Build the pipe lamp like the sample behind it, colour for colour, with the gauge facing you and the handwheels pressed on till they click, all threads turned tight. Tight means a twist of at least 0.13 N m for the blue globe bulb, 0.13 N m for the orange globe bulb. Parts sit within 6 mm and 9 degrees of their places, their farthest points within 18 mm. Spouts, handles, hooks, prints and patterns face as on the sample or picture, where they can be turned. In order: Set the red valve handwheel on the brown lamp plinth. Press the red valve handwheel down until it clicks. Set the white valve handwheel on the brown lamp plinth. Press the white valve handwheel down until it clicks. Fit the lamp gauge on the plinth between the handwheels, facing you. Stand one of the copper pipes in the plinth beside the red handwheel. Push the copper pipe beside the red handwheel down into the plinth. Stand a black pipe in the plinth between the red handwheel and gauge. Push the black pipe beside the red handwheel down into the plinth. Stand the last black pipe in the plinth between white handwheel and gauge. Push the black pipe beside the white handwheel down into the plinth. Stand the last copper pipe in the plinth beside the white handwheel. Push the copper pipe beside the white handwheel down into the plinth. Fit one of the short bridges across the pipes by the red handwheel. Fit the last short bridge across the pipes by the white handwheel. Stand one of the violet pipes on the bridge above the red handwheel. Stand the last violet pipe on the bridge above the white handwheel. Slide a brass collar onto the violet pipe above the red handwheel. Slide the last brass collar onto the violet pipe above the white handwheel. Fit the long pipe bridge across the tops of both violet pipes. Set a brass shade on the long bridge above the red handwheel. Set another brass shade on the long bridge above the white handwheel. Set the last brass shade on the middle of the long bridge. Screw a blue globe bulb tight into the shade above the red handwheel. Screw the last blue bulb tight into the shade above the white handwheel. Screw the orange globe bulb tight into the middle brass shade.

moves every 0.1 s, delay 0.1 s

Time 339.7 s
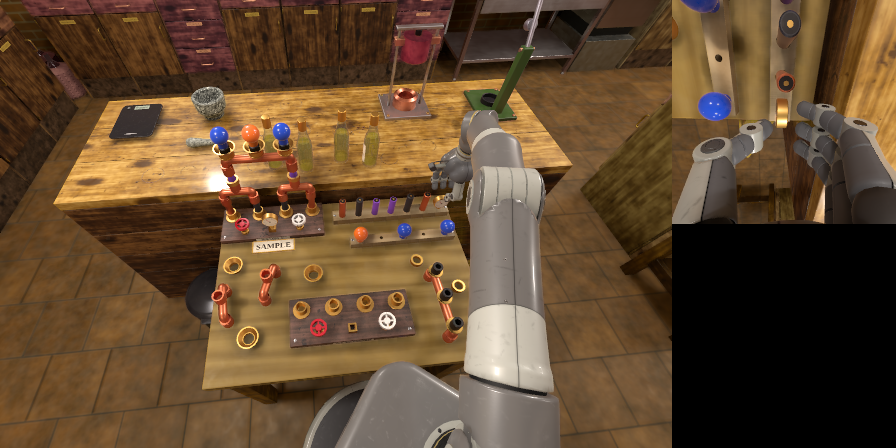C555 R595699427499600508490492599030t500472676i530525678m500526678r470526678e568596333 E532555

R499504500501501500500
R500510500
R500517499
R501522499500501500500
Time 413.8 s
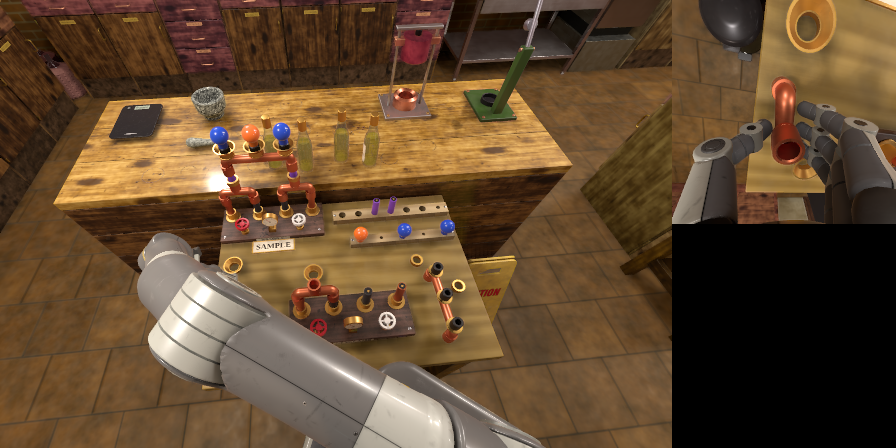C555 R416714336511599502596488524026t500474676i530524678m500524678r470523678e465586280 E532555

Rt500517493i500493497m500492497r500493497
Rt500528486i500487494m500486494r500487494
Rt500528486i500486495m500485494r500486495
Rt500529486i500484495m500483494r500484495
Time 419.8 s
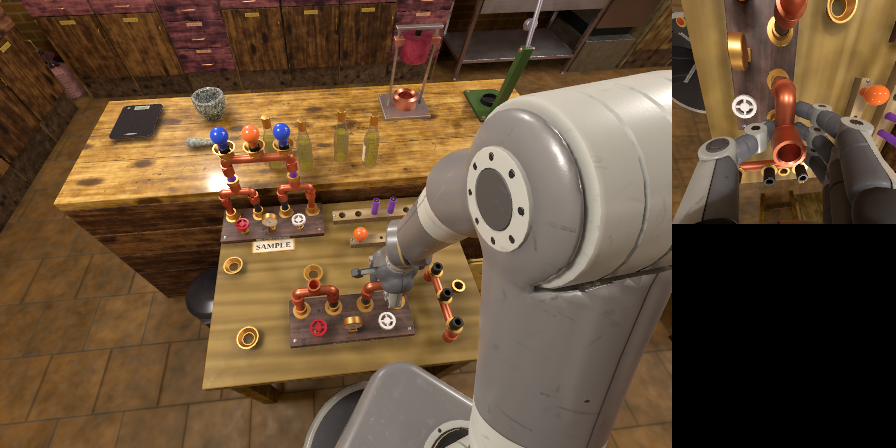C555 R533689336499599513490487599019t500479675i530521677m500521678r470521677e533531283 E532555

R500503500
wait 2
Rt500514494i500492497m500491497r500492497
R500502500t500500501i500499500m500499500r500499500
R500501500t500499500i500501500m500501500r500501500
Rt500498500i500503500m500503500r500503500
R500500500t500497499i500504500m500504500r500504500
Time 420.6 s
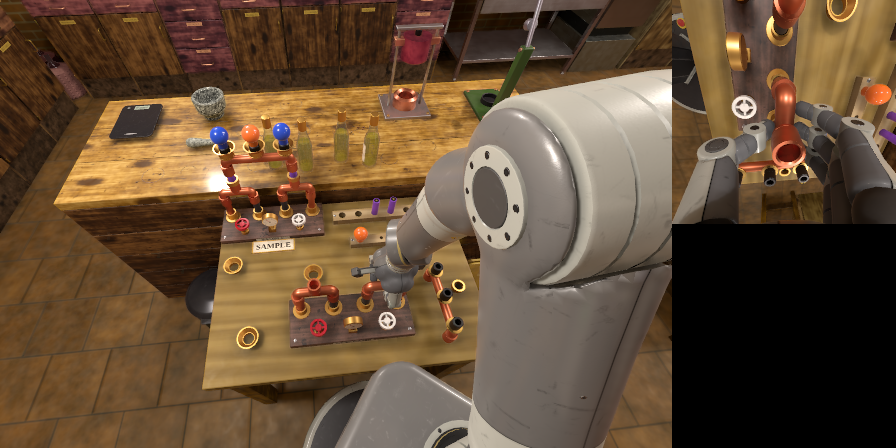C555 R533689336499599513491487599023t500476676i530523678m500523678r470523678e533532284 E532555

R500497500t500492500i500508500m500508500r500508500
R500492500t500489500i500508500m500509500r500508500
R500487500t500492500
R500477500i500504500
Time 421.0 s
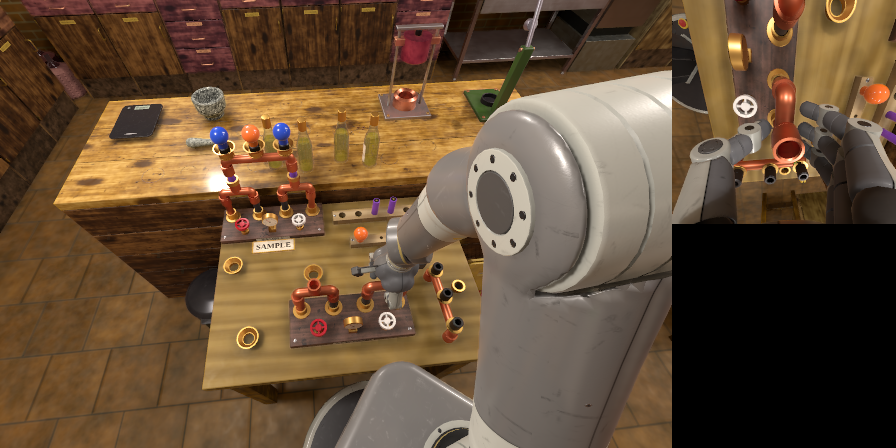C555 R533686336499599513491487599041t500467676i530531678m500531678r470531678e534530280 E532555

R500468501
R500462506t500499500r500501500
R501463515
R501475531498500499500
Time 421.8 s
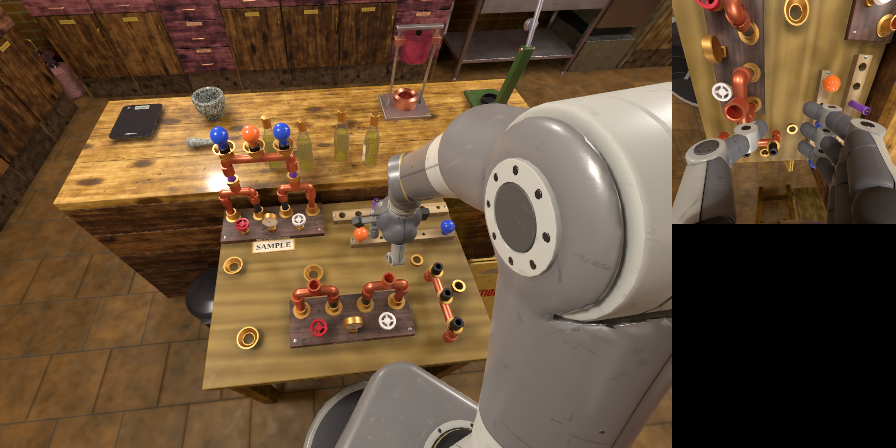C555 R534668358500599510491490599044t500465676i530533678m500533678r470532678e534529277 E532555

R501509552e492524539
R501510552500500501500e495525538
R502510551
R501510551
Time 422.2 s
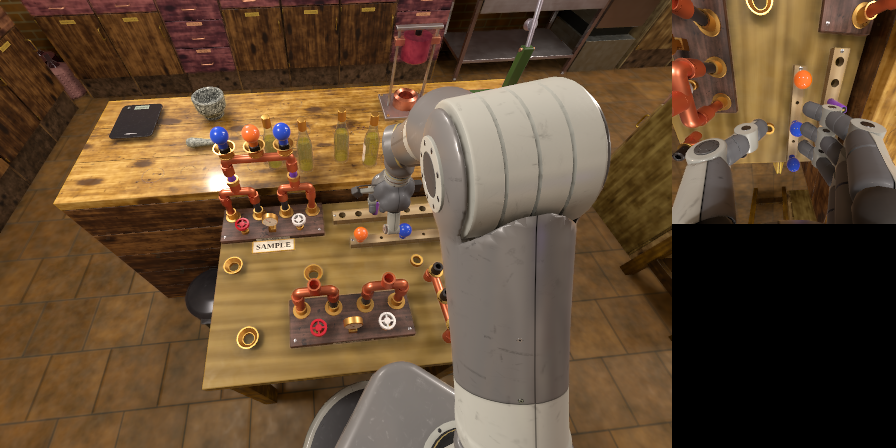C555 R535672384500600509491491599044t500465676i530533678m500533678r470532678e529543300 E532555

R501511551501500500500
R501514551500500500500
R501518550
R501524546
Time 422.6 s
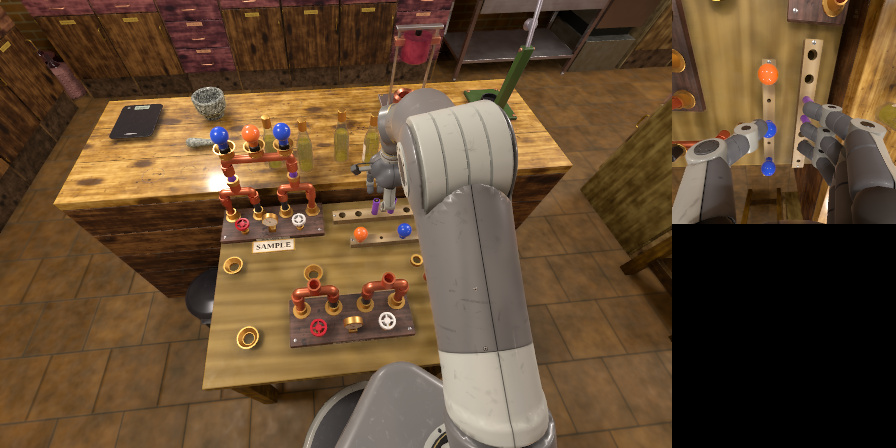C555 R535677404500600507491493599044t500465676i530533678m500533678r470532678e529555312 E532555

R501530540501500500500
R501533529500500500500
R501533518
R501525509
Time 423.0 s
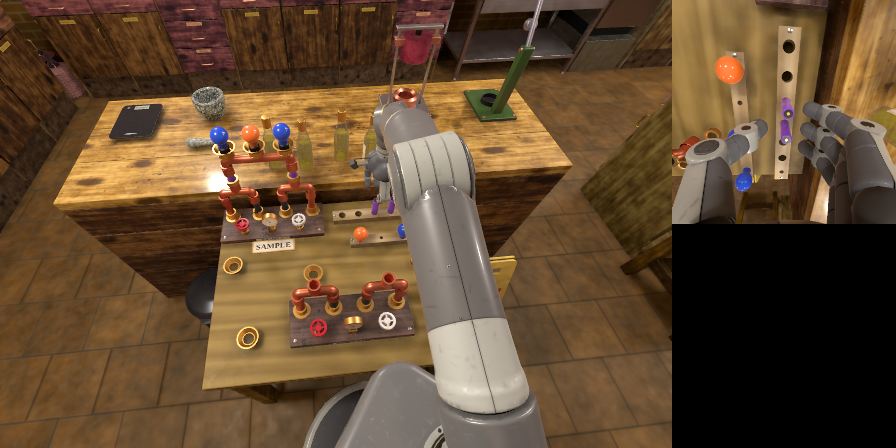C555 R535692420500600506491494599044t500465676i530533678m500533678r470532678e531579328 E532555

R500515502
R500506500
hold
hold
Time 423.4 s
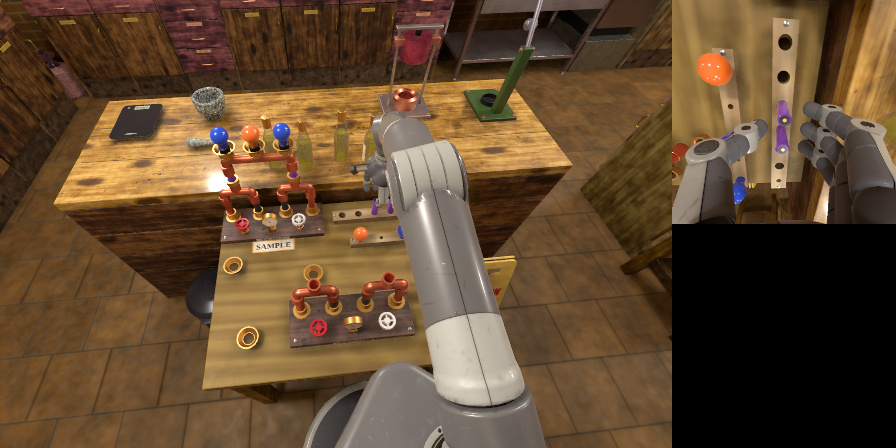C555 R536697421500600507491493599044t500465676i530533678m500533678r470532678e532581329 E532555

hold
R499505500t500504500i500496500m500496500r500496500
R499512500
R500518500t500501500i500501500m500499500r500501500
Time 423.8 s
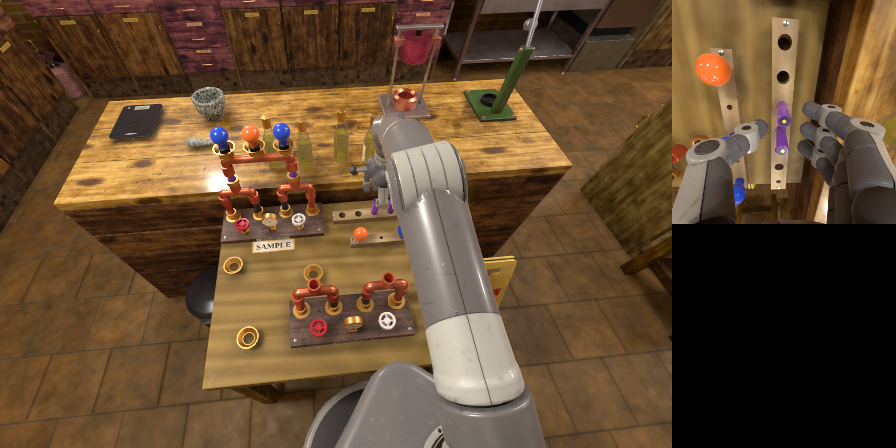C555 R535699421500600507491493599039t500468676i530530678m500530678r470530678e531583330 E532555

R501520500t500507498i500497499m500496499r500497499
R501518500t500501500i500498500m500499500r500499500
R500512500t500507499i500496500m500496500r500496500
R500506499t500513496i500493499m500493498r500493499
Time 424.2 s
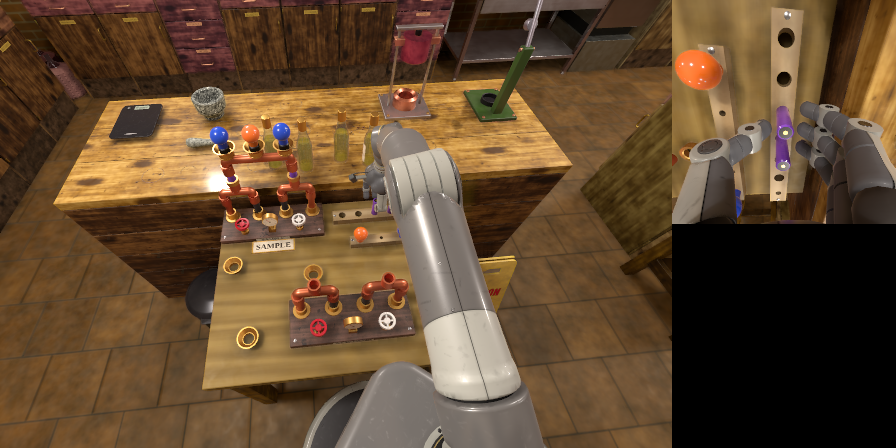C555 R535706421500600507491493599034t500471675i530529677m500528678r470529677e532587331 E532555

Rt500498501i500500501m500501500r500500501
Ri500502501m500503501r500502501
Rm500504501
R500500500t500502501i500496500m500497500r500496500
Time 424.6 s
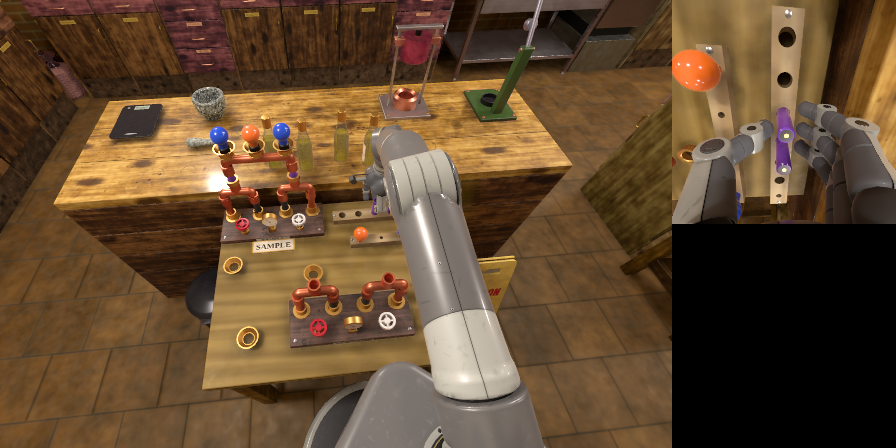C555 R535707421500600507491493599032t500472675i530527678m500528678r470527678e532588331 E532555

R501500500t500511500i500488500m500488500r500488500
R501500500500500501500t500511500
R501500500t500504499i500498499m500498499r500498499
R502500500t500512495i500496498m500494497r500496498
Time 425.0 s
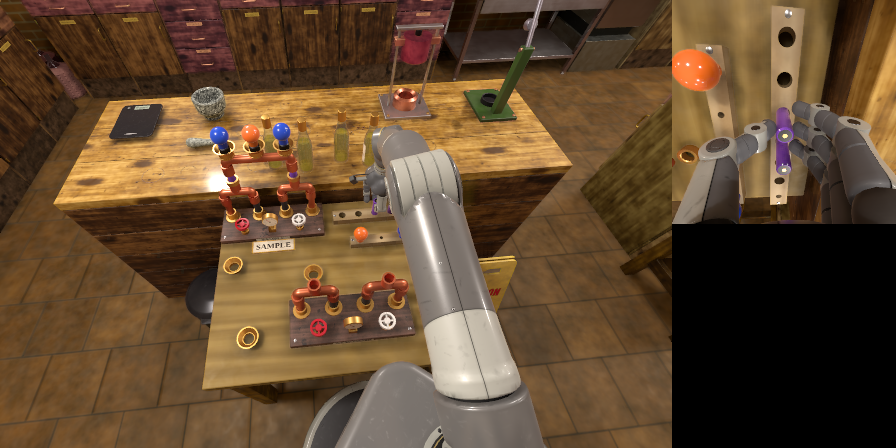C555 R536707421499600507491493599019t500478676i530518678m500521679r470518678e532588331 E532555

Rt500522490i500491496m500488495r500491496
Rt500526487i500487495m500483494r500487495
Rt500522489m500481493
R500499499t500521490i500493498m500475492r500493498
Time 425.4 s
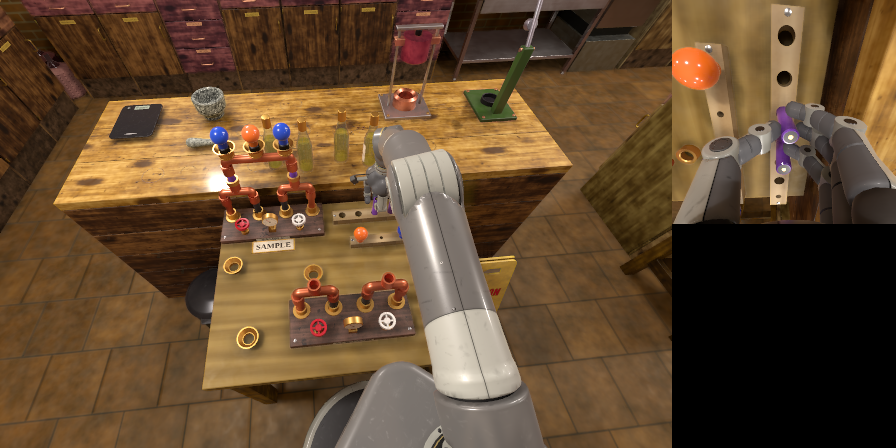C555 R536707421499600507491493599017t500486673i530508674m500526678r470508674e533588331 E532555

R500494499t500519491m500473491
R500488499m500472491
R500477499t500518492
R498468496t500516493i500500501r500500501e494481492
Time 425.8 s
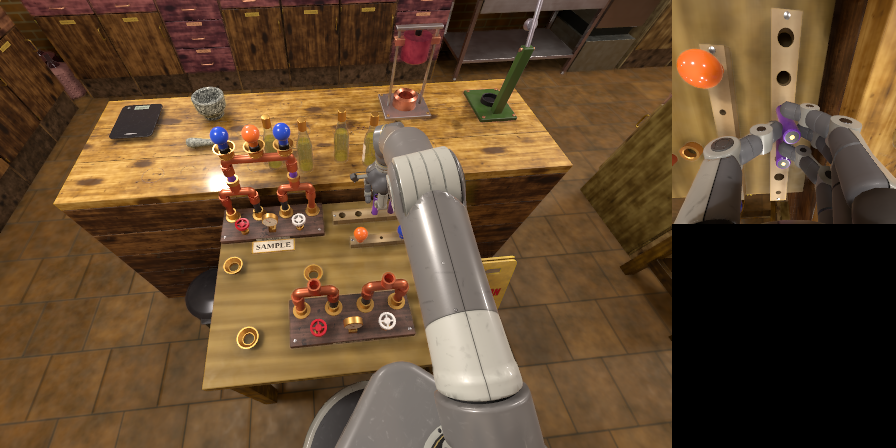C555 R536704421499600507491492599016t500487673i530504672m500527679r470504672e533586331 E532555

R493462486t500514494i500501501m500475492r500501501
R486462475t500511495i500502501m500478493r500502501
R483466467t500509496i500503501m500480494r500503501
R480472463t500507498i500504502m500481495r500504502
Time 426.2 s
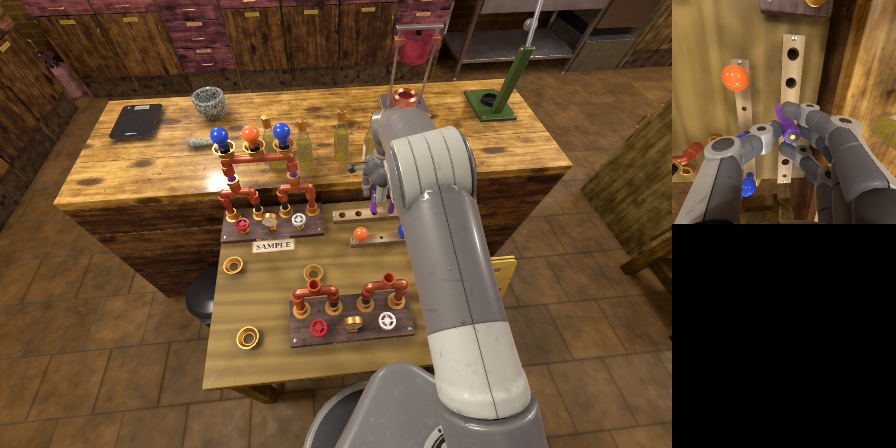C555 R532687414499600508491492599017t500487674i530505673m500527679r470505673e529572324 E532555

R478476460t500506499i500504502r500504502
R477478458t500506498m500477493
R477480458m500483495
R477481458t500505498i500502501m500485496r500502501
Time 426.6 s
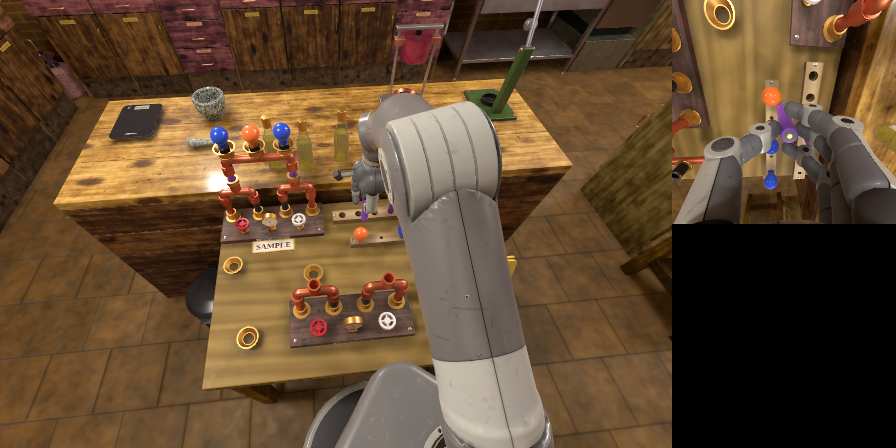C555 R522677396499600508491492599017t500484675i530509675m500524679r470509675e524554310 E532555

R477481458t500504498i500503501m500487496r500503501
R477480457t500503499i500503501r500503501
R477480458t500503499i500503501m500488496r500503501
R477481458t500504499i500501501m500486496r500501501e495479465
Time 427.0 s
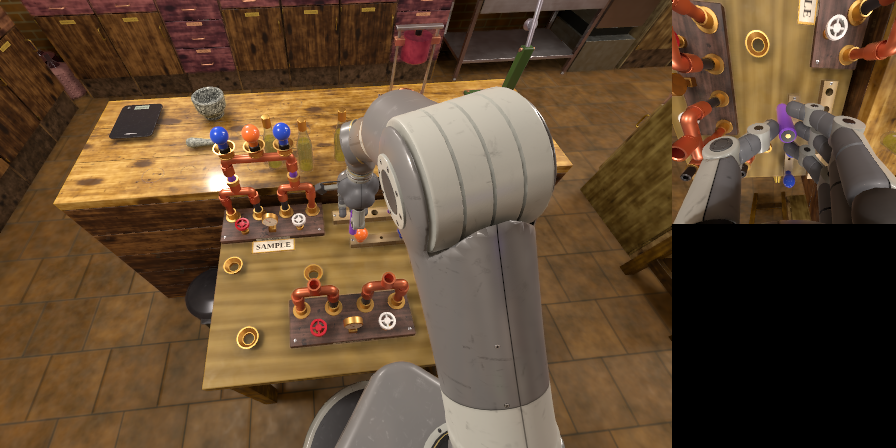C555 R510667375499600508491492599018t500481676i530512676m500523679r470512676e522539291 E532555

R477481458t500506498m500486495
R477481458t500507498i500499500r500499500
R478481458m500489497
R477481458t500506498i500500499r500501500
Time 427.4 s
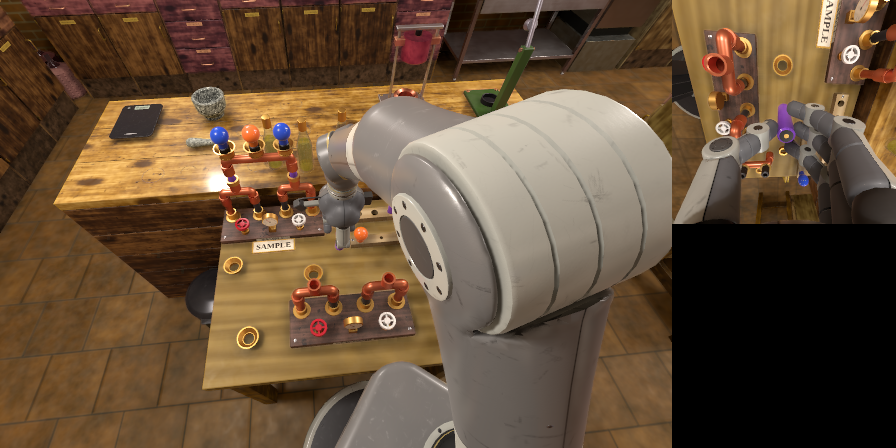C555 R501660358499600508491492599018t500481676i530512677m500522679r470512677e522532278 E532555

R476482458t500505498i500501500m500490497
R477484458m500490497
R480488463m500491497
R483493469m500489496
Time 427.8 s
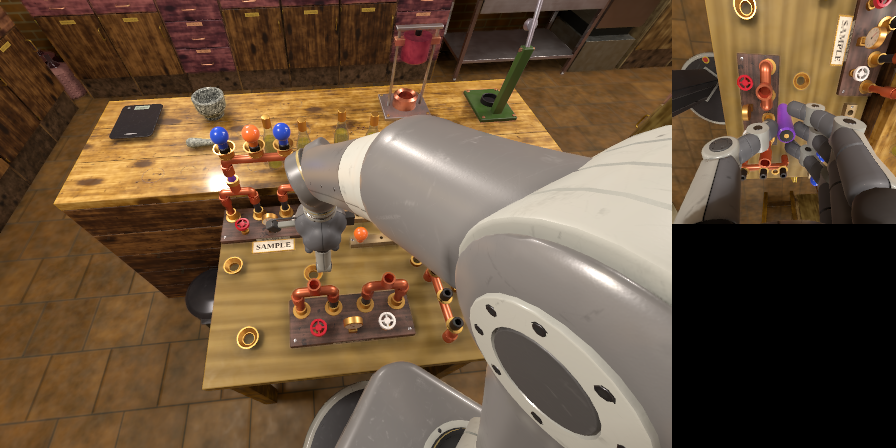C555 R491652340499600508491492599018t500480676i530512677m500522679r470513677e527526264 E532555

R488500480t500506498m500488496
R494505489t500507498r500499500
R498504496t500508497i500499499m500488496
Ri500499500
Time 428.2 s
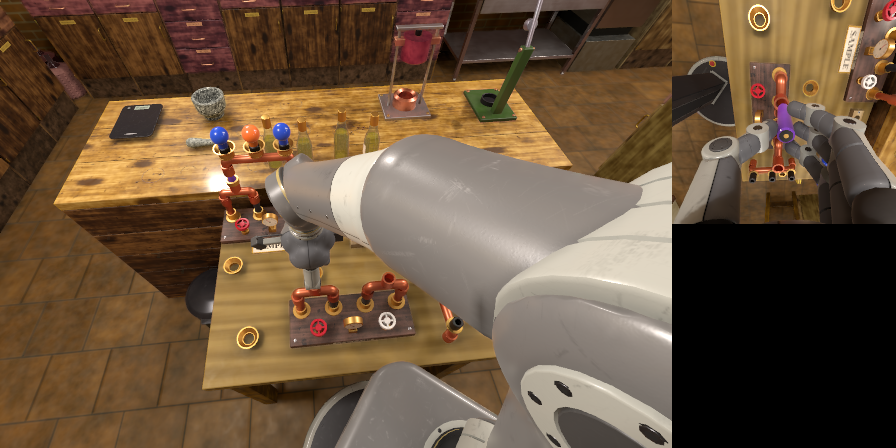C555 R486652331499600507491493599018t500480676i530512677m500522679r470513677e529524259 E532555

hold
hold
R498503500499500499500
R497507500498500498500t500507498m500489497
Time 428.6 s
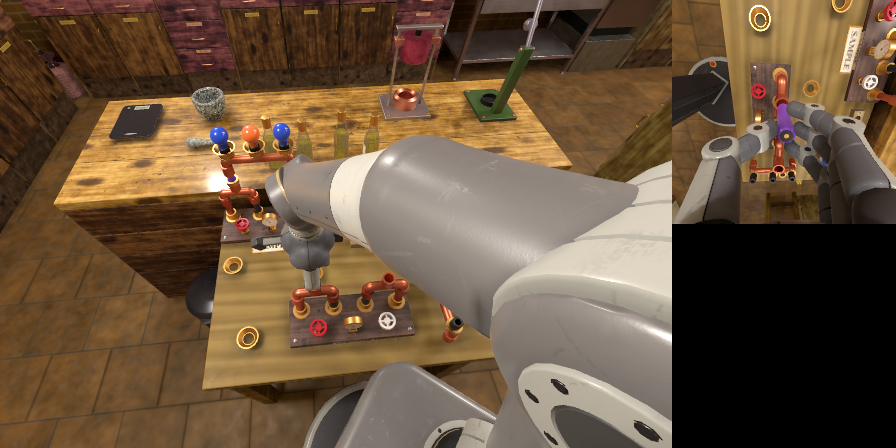C555 R486653331499600506491494599018t500481676i530512677m500522679r470512677e527524260 E532555

R497509500
R498509500499500499500
R499508499t500506498i500501500r500501500
R500508500t500505498m500490497
